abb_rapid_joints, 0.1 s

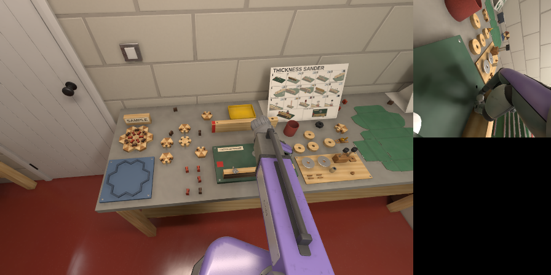R joints -16 77 102 -42 -98 73, 563 19 45, -45 -21 -87, 42 -91 0, 0, tips 16 33 122, 16 65 123, 7 31 72, -8 29 66, -17 31 57. Torso joints 697. Base. Camera 26 196 829, 57 20 -80, 33 -94 0
MoveAbsJ [-16.0,77.1,102.0,-41.5,-98.1,72.9], vmax, fine, tool0;
g_MoveTo 0.2;
Set_thumb [15.5,32.9,121.5];
Set_index [15.9,64.7,122.6];
Set_middle [6.8,31.5,71.6];
Set_ring [-7.8,28.5,65.7];
Set_little [-17.1,30.8,56.9];
Set_torso [697.2];
Set_base [0.0,0.0,0.0];

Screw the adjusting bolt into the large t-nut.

MoveAbsJ [-7.2,80.2,125.9,-21.2,-100.7,55.0], vmax, fine, tool0;
g_MoveTo 7.3;
Set_thumb [14.9,26.8,121.5];
Set_index [15.4,69.3,123.6];
Set_middle [6.8,32.5,75.6];
Set_ring [-7.8,28.5,68.2];
Set_little [-17.1,30.3,59.9];
Set_base [0.0,-0.2,0.0];
